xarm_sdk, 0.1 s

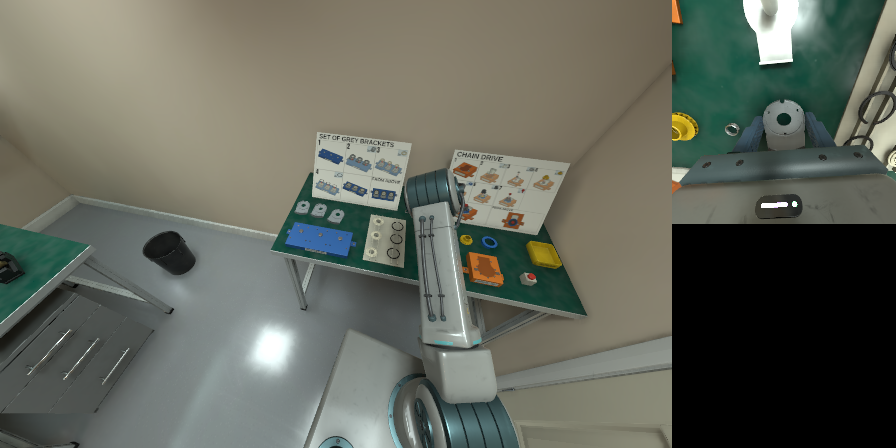R 663 44 25, 0 0 -100, -37 93 0, 60. Base. Camera -4 180 769, 60 25 -76, 39 -92 0
arm.set_servo_cartesian([663.4, 43.8, 25.3, 179.8, 0.0, -158.4])
arm.set_gripper_position(465)
base.move(0.0, 0.0, 0.0)

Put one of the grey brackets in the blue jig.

arm.set_servo_cartesian([658.6, 53.2, 61.6, 179.8, -0.1, -153.3])
arm.set_gripper_position(417)
